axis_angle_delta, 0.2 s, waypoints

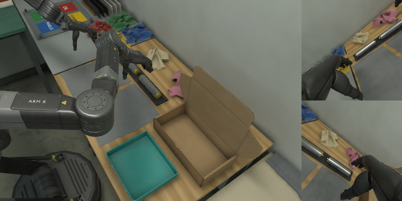R 558 -121 175, 0 0 -100, 100 0 0, 91, tips 15 -4 125, 21 99 126, 4 103 125, -12 103 122, -28 103 103. L 457 187 170, -1 0 -100, -100 0 1, 91, tips 15 5 125, 21 -99 126, 4 -103 125, -12 -103 122, -28 -103 103. Base. Camera 211 -774 841, 36 55 -76, 84 -55 0

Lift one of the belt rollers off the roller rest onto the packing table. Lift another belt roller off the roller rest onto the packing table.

right position: 1.1 0.3 -1.5; rotation: 0.18 -0.84 -0.52 0.1; gripper: 8.7; thumb: 0.0 0.2 0.1; index: 0.0 0.1 0.0; middle: 0.0 -0.2 0.1; ring: 0.0 -0.4 0.0; little: 0.0 -0.3 0.2
left position: 2.8 -1.5 -1.4; rotation: -0.40 -0.91 0.05 0.2; gripper: 8.6; thumb: 0.0 -0.3 0.1; index: 0.0 0.0 0.0; middle: 0.0 0.2 0.1; ring: 0.0 0.4 0.0; little: 0.0 0.3 0.2
base: 0.0 0.0 0.0
